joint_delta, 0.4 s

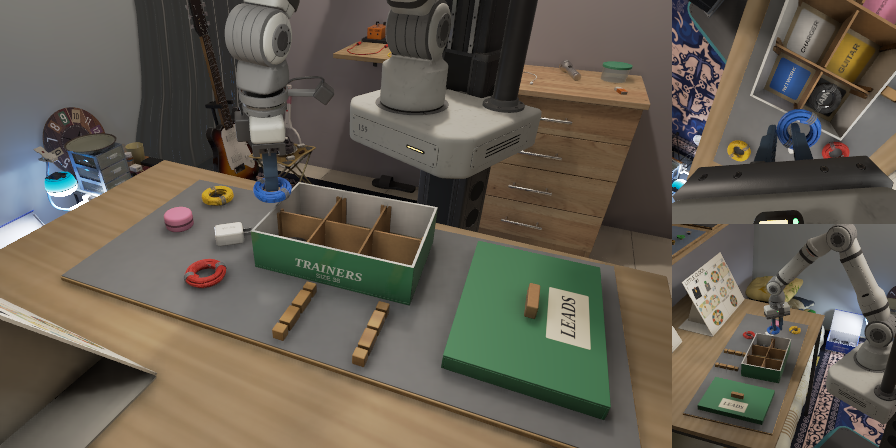R joints -15 29 115 -7 41 -130, 510 99 117, -5 -9 -99, 51 86 -10, 20. Torso joints 484. Camera 858 672 456, -54 -64 -54, -76 65 -1

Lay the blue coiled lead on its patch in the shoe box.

R444457591460460445495
